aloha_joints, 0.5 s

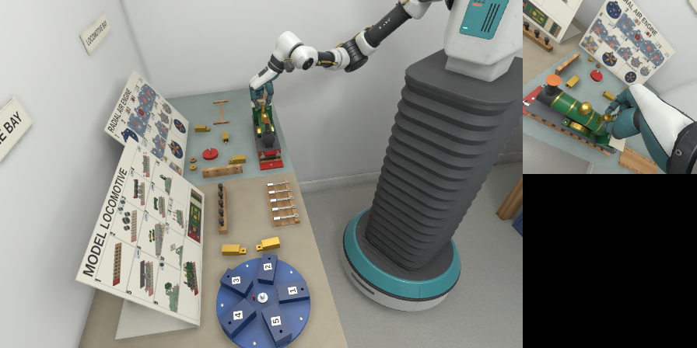R joints 9 39 105 18 -81 37, 472 -461 1005, 0 -1 -100, 87 -49 0, 5, tips 14 33 125, 17 59 126, 6 45 70, -10 41 63, -21 41 56. Torso joints 449. Base. Camera 1019 343 1553, -40 -62 -67, -80 59 -8
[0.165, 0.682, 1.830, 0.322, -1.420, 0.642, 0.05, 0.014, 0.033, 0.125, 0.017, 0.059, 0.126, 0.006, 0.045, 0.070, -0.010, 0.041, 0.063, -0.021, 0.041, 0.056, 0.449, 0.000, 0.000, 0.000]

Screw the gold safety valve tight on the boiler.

[0.166, 0.681, 1.830, 0.322, -1.421, 0.642, 0.12, 0.014, 0.028, 0.125, 0.017, 0.064, 0.126, 0.006, 0.045, 0.070, -0.010, 0.041, 0.063, -0.022, 0.041, 0.055, 0.449, 0.000, 0.000, 0.000]
